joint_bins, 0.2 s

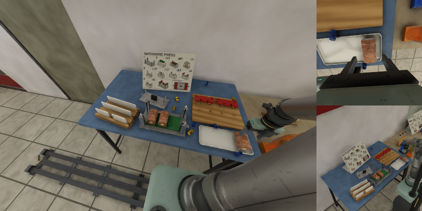R joints 56 11 18 121 -4 49 -35, 347 -256 924, 0 0 -100, -1 -100 0, 76. Torso joints 441. Base. Head 12 50. Camera 8 167 1449, 63 14 -76, 22 -98 0

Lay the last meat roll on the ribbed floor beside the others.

128 128 128 128 128 127 128 176 128 128 128 128 128 128
